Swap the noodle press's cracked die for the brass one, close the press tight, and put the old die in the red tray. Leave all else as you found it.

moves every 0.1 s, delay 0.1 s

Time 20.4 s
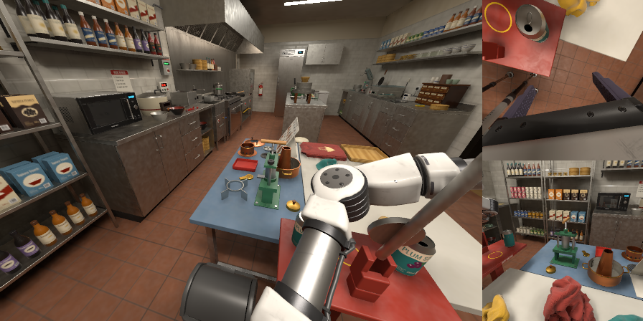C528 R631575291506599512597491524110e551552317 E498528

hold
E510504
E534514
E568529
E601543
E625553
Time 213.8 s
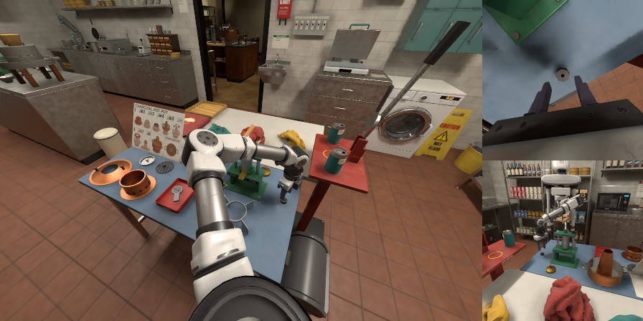C541 R555657369500600500572500569046e478564336 E507541

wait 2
R500503500500500500496
R500507500
R500513500
R500518500
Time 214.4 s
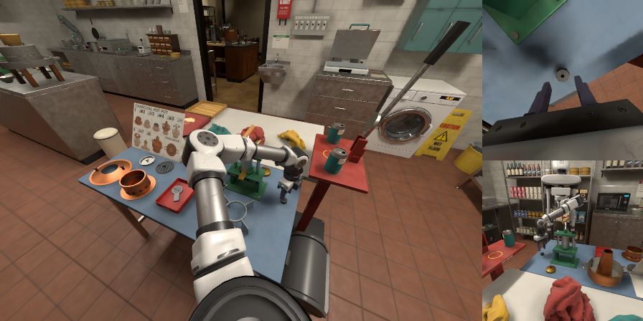C541 R555658369500600500572500569043e478564336 E507541

R500520500
R500519501
R500513501
R500508500
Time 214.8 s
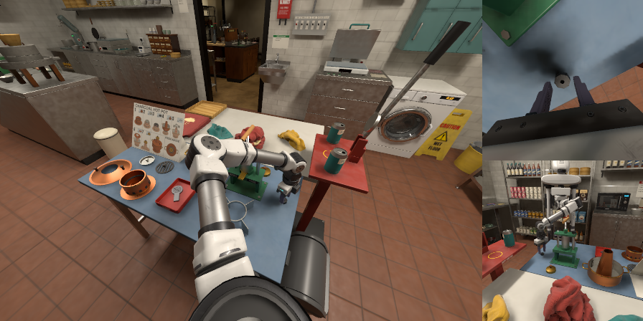C541 R555665369500600500572500569042e479569337 E507541

hold
hold
R500500500501500500474
hold
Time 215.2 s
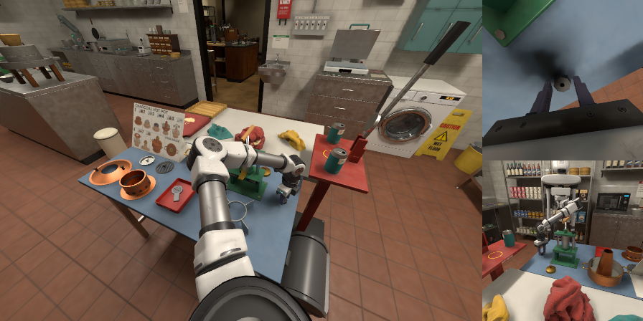C541 R555667369500600500572500569042e480570337 E507541

R500500500500500500500
hold
hold
hold
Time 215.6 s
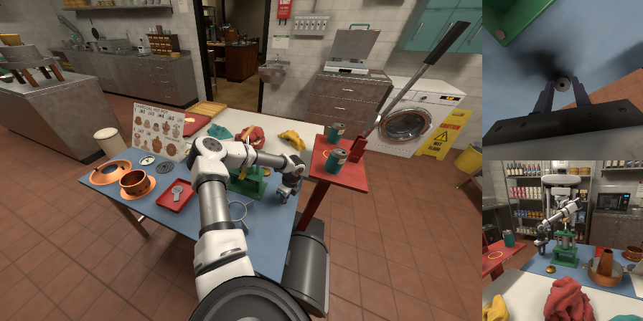C541 R555667369500600500572500569028e480570337 E507541

hold
hold
R500494500
R500487500
R499474500
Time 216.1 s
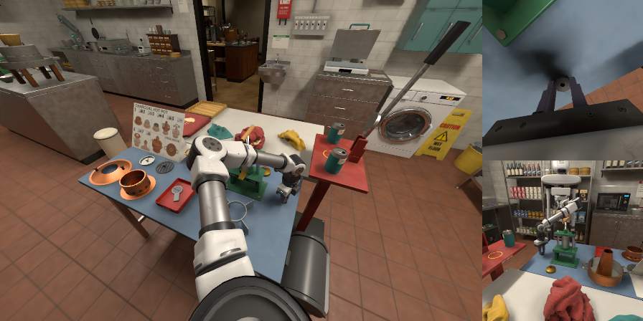C541 R555666369500600500572500569027e480569337 E507541

R497464501
R495453503
R493447504
R490442506
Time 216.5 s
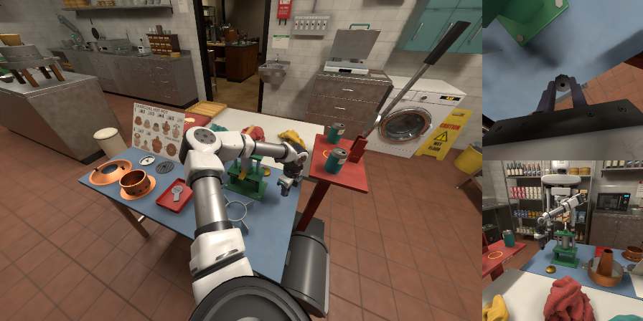C541 R554650370500600500572500569027e477562335 E507541

R488440507500499500500e487476488
R484442510500494500500e483488489
R481446512499487500500e482498492
R474451516499476500500e483499492
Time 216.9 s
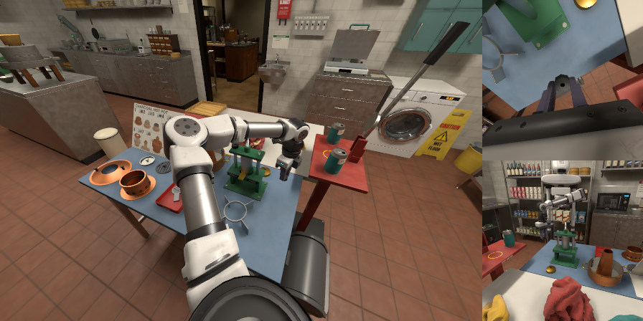C541 R549627374500600501569499573027e471552330 E507541

R468454520500467500500e484498492
R463456522500460500500e485495490
R462457523500457500500e490488490
R464460523500457500500
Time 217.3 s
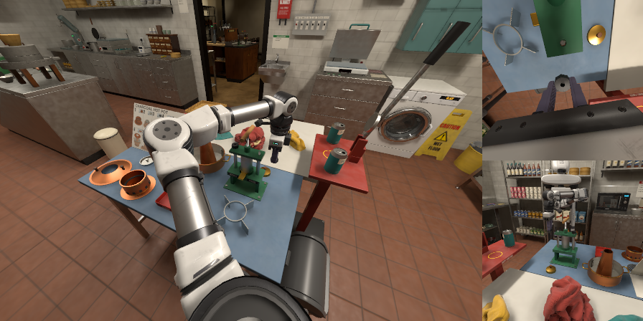C541 R536608382500600500528500596027e464551327 E507541

R467465521500461500500
R475477515500471500500
R483489510500481500500
R493500505500491501500
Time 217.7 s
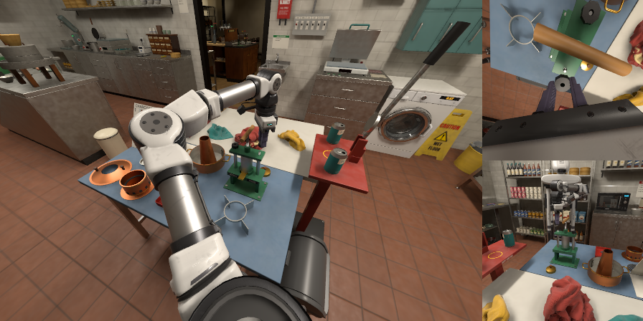C541 R524596389500600500480500598027e463545323 E507541

R498504502
hold
hold
hold
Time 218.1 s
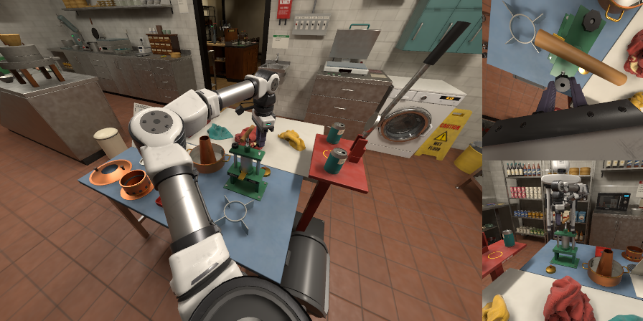C541 R523597390500600500475500597027e463545323 E507541

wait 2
R500503500500495500500
R500507500500489499500
R501512501500484499500
R501515501500483500500
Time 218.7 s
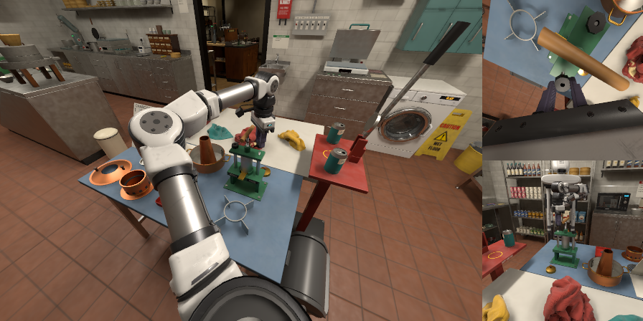C541 R523599390500600500466500594027e462545322 E507541

R501516500500487500500
R500514500500493500500
R500512500
R500510500500499500500
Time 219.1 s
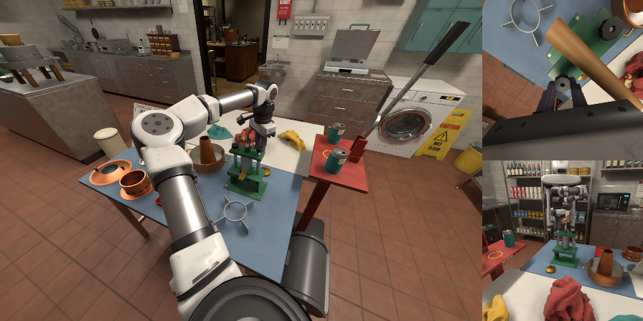C541 R523605390500600500452500588027e462546323 E507541

R500508500
R500505500
hold
hold
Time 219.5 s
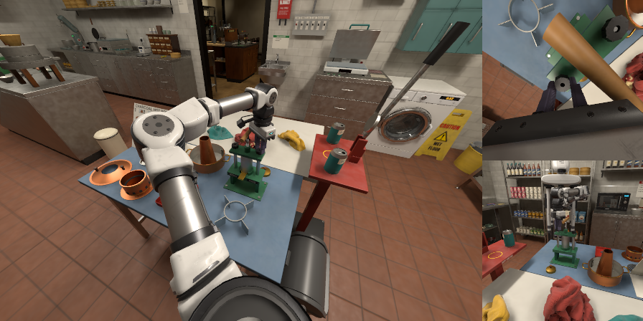C541 R523607390500600500451500587027e462547323 E507541

R500503500500525500500
R500503500500550500500
R500503500500564500500
R500503500500565500500
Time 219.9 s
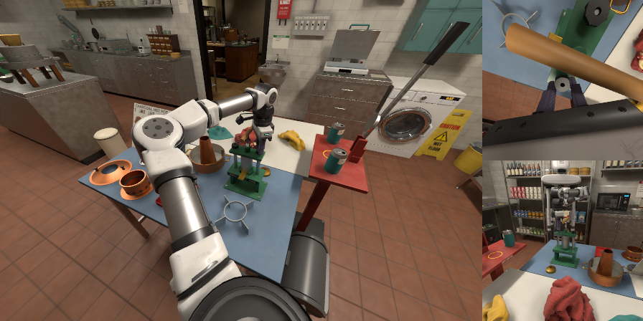C541 R523607390500600500491500600027e461549324 E507541

R500503500500566501500
R500502500500566501500
R500502500500566501500
R500502500500566500500
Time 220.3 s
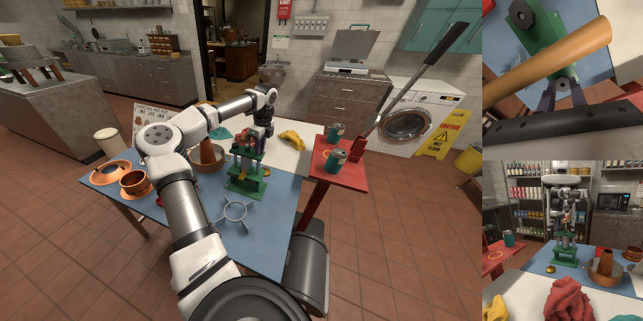C541 R523607390500600500572500569027e460554325 E507541

R500502500500566500500
R500502500500565500500
R500502500500565500500
R500502500500566500500
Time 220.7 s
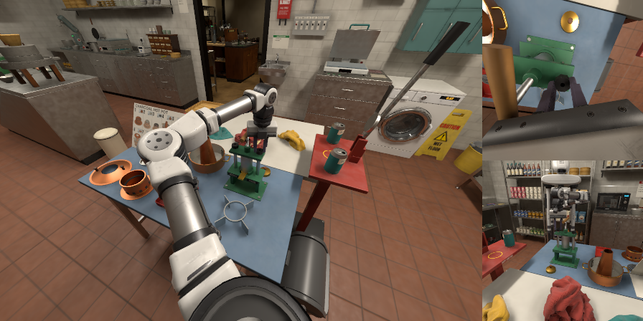C541 R523607390500600500599500487027e460558326 E507541

R500502500500566500500
R500502500500566500500
R500502500501566500500
R500502500501566500500
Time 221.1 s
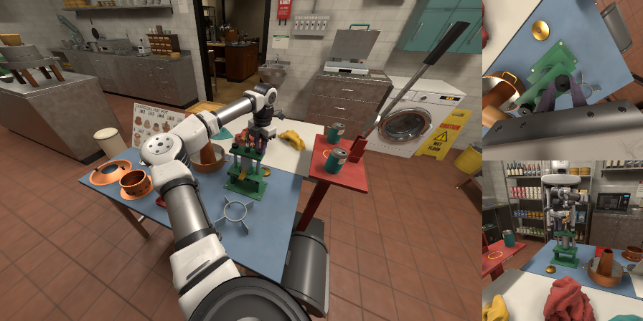C541 R523607390500600500551500414027e460561327 E507541

R500502500500566500500
R500501500500566501500
R500501500501565501500
R500501500501565500500
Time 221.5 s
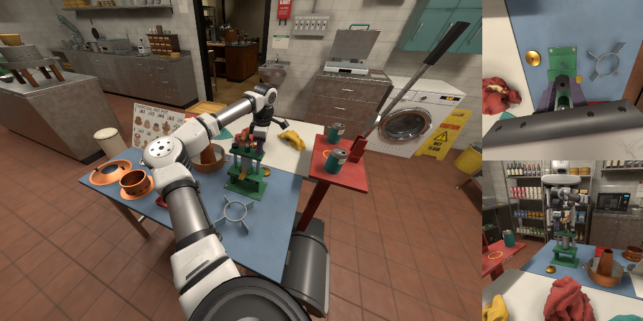C541 R523607390500600500465500406027e460564328 E507541

R500501500501566500500e500499500
R500501500501566500500
R500501500501566500500
R500501500500565500500
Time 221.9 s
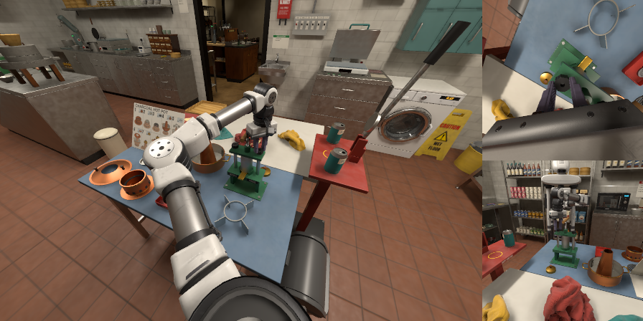C541 R523607390500600500405500469027e460564328 E507541

R500501500500565500500
R500501500500561500510
R500501500500540500500
R500501500500517500500
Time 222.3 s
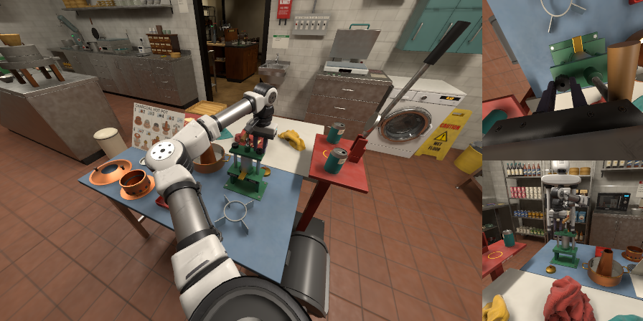C541 R523607390500600500414500552027e460567328 E507541

hold
hold
hold
hold
hold
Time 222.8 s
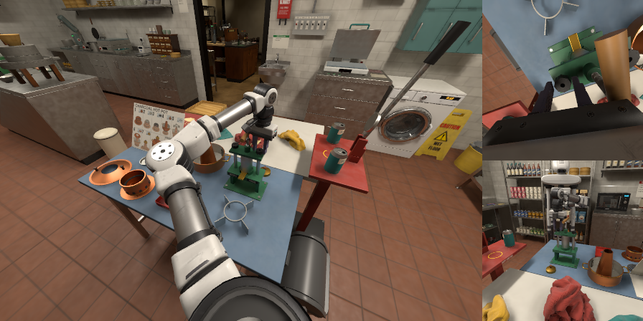C541 R523607390500600500418500557037e460567328 E507541

R500500500500475500500
R500499500500450500500
R500499500500436500500
R500500500500435500500
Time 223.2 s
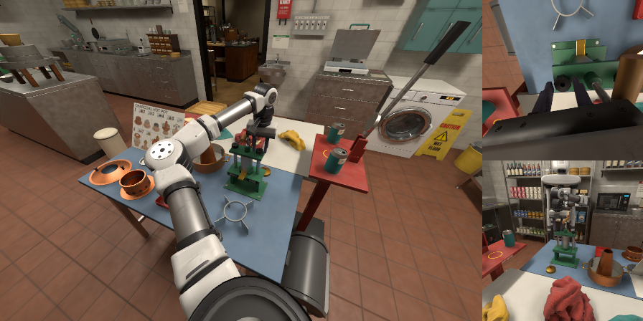C541 R523607390500600500402500518037e460566328 E507541

R500501500500435500500
R500500500500435500500
R500500500500435499500
R500500500500435499500
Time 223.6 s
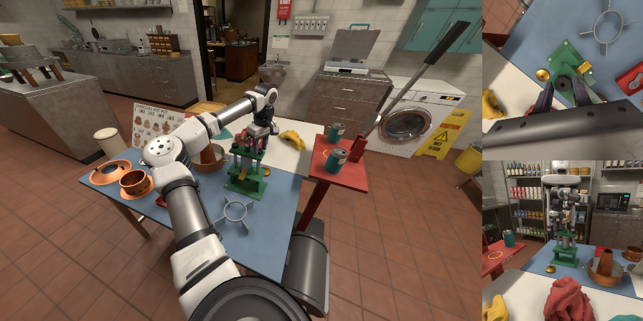C541 R523607390500600500425500434037e460563328 E507541

R500500500500435500500
R500499500500435500500
R500500500500435500500
R500500500500435499500
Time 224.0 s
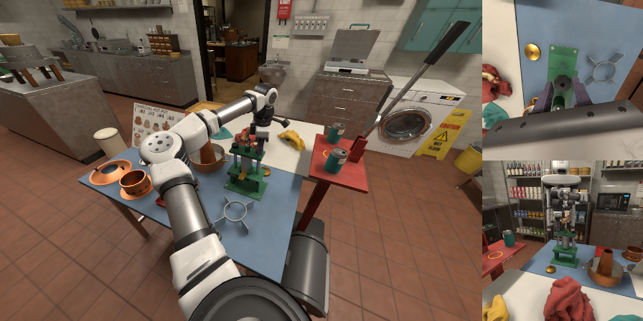C541 R523607390500600500505500400037e460560327 E507541

R501500500500436499500
R500499500500436500500
R500499500500435500500
R500500500500435500500
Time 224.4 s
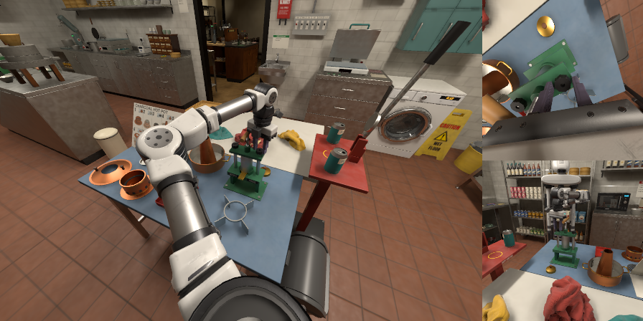C541 R523607390500600500581500441037e460556326 E507541

R500500500500435499500
R500500500500435499500
R500500500500435500500e501493498
R500500500500435500500e500499500
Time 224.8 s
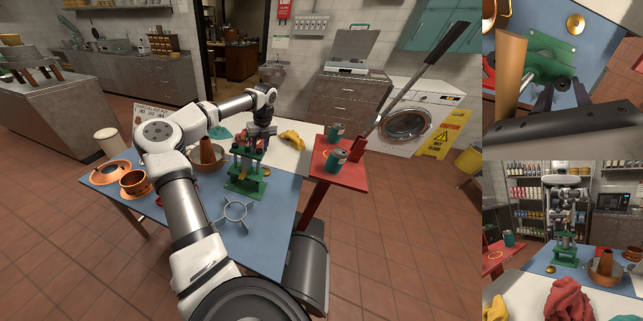C541 R523607390500600500599500516037e461551324 E507541

R500500500500435500500
R500500500500439500480e500503501
R500499500500460500500
hold
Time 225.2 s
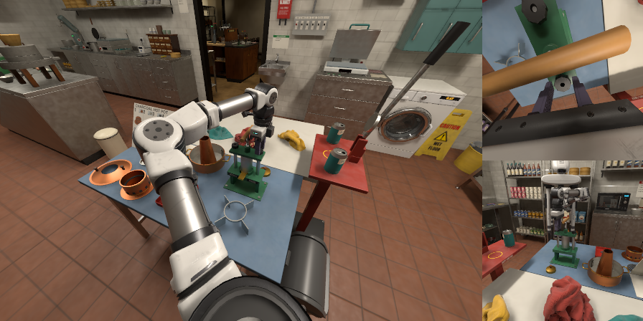C541 R523607390500600500543500590037e461550324 E507541

R500500500500497500500
R500500500500504500500
R500500500500525500500
R500500500500548500500e497513503
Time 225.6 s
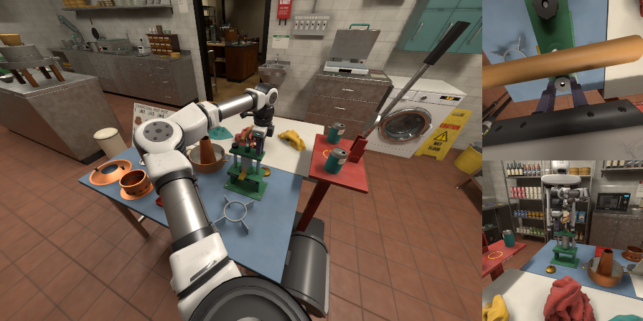C541 R523607390500600500541500591028e461551324 E507541

R500500500500562500500
R500500500500565500500
R500500500500565500500
R500500500500565500500
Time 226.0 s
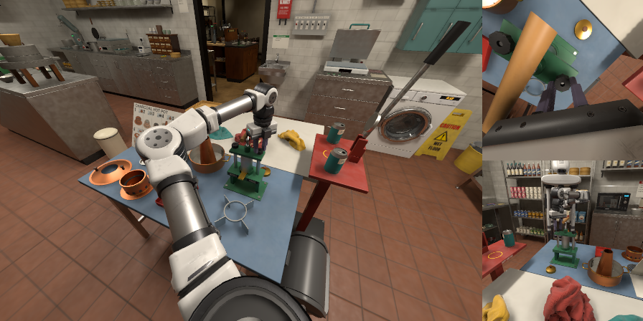C541 R523607390500600500595500531028e460556326 E507541

R500500500500565500500
R500500500500565500500
R500500500500565501500
R500500500501565501500
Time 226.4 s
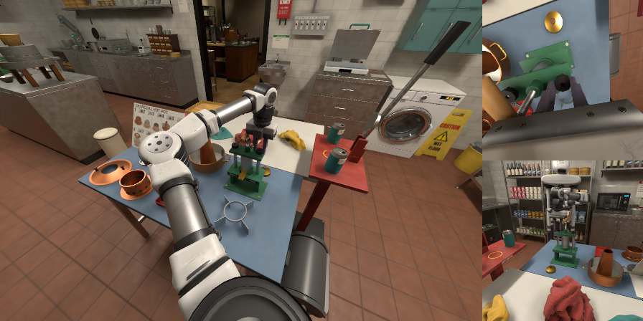C541 R523607390500600500583500445028e459560327 E507541

R500500500501565500500
R500500500501565500500
R500500500500565501500
R501500500500565501500
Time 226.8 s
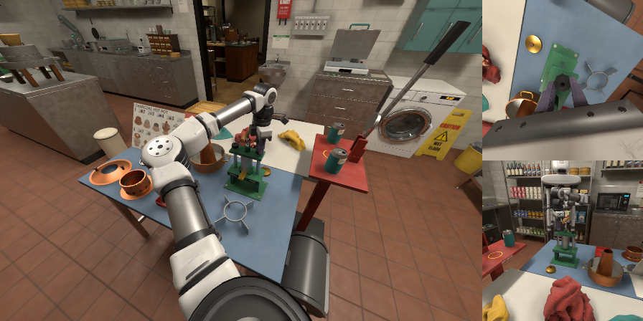C541 R523607390501600500509500400028e459563327 E507541

R501500500501565500500
R500500500501565500500
R500500500500565500500e499498499
R500500500500565500500e499494498
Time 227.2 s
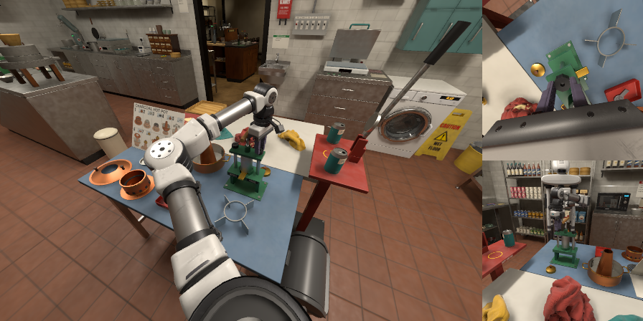C541 R523607390500600500428500431028e460565328 E507541

R500500500500565500500
R500500500500565500500
R500500500500565500500
R500500500500561500510
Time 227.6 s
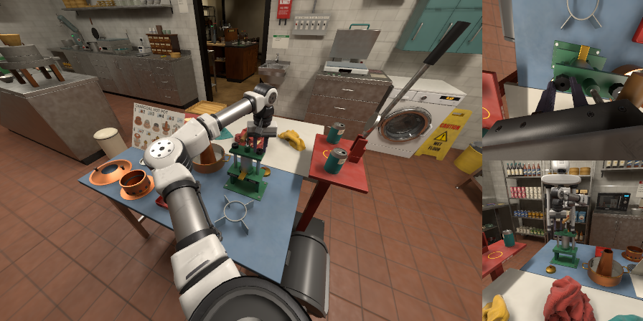C541 R523607390500600500401500514028e460565328 E507541

R500500500500540500509
R500500500500517500500
hold
hold
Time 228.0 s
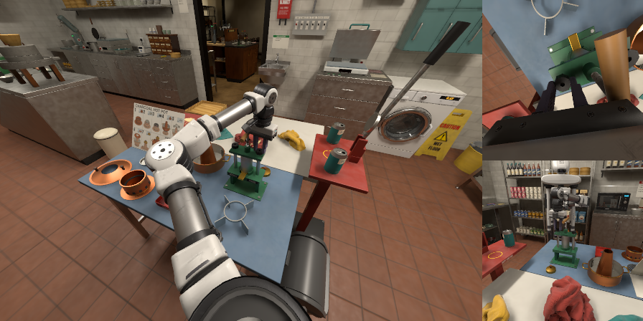C541 R523607390500600500418500557035e460566328 E507541

hold
hold
hold
R500500500500475500500
R500500500500450500500
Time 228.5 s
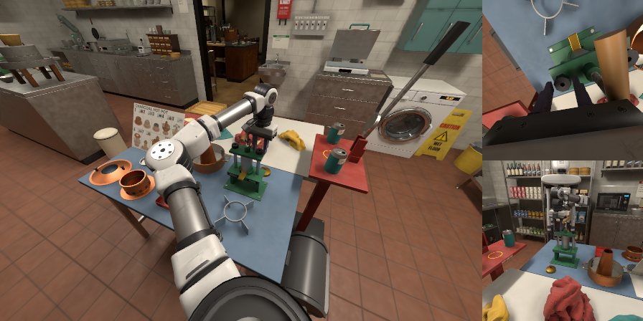C541 R523607390500600500417500556037e460566328 E507541

R500500499500436500500
R500500499500436499500
R500500500500435499500
R500500501500435500500
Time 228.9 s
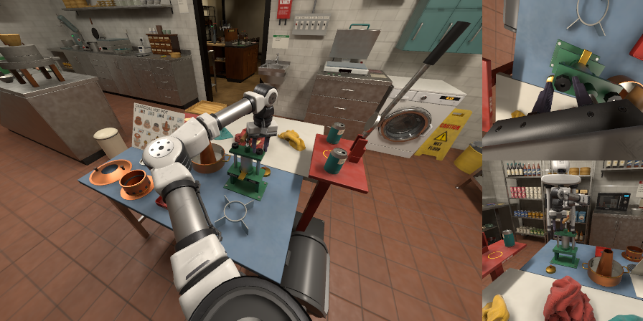C541 R523607390500600500404500474037e459564328 E507541

R500500500500435500500
R501499500500435500500
R500499500500435499500
R500500500500435499500
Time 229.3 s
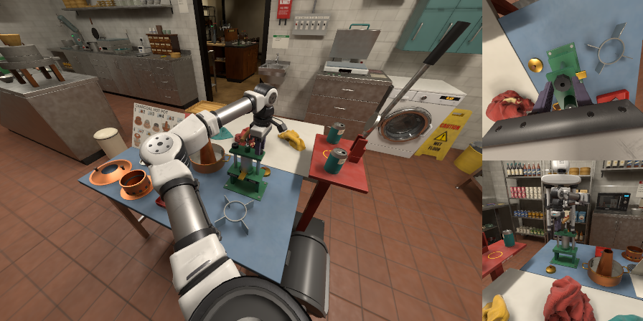C541 R523607390500600500451500413037e459561327 E507541

R500500500500435500500
R500500500500435500500
R500500500500435500500
R500500500500435499500
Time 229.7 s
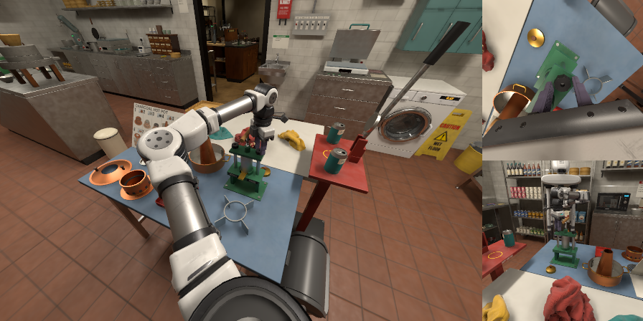C541 R523607390500600500548500412037e460557326 E507541

R500499500500435499500
R500500500500435500500
R500500500500435500500
R500500500500435499500
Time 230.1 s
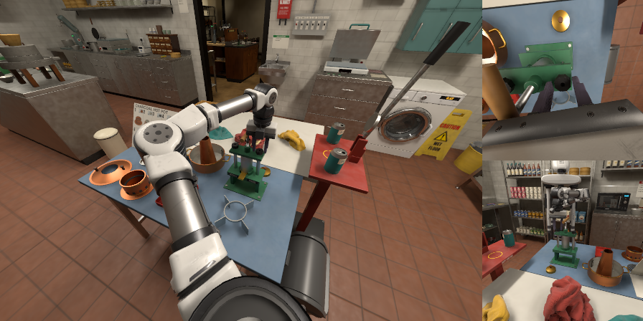C541 R523607390500600500596500472037e460553325 E507541

R500499500500435499500e500500500
R500500500500435500500e499504501
R501500500500436500500
R500500500500440500480e500501501
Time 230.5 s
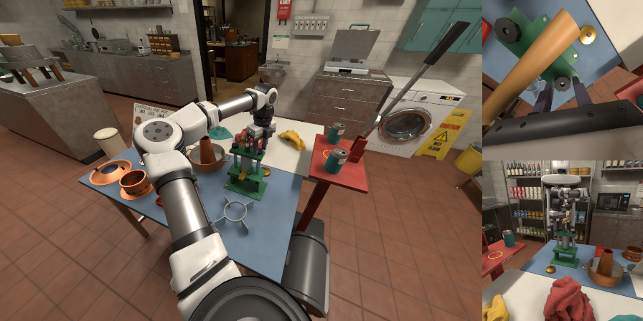C541 R523607390500600500575500566037e461551324 E507541

R500500500500460500500
hold
R500500500500497500500
R500500500500504500500
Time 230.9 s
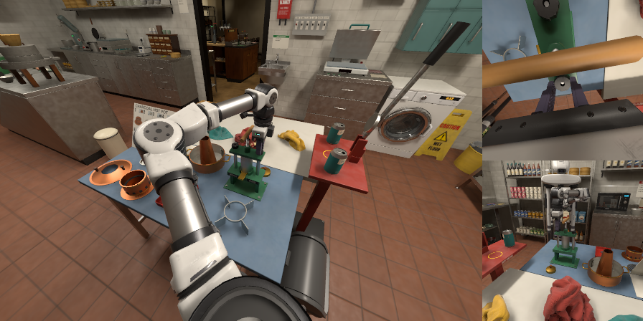C541 R523607390500600500537500593029e461551325 E507541

R500500500500525500500
R500500500500548500500e497513503
R500500500500562500500
R500500500500564500500
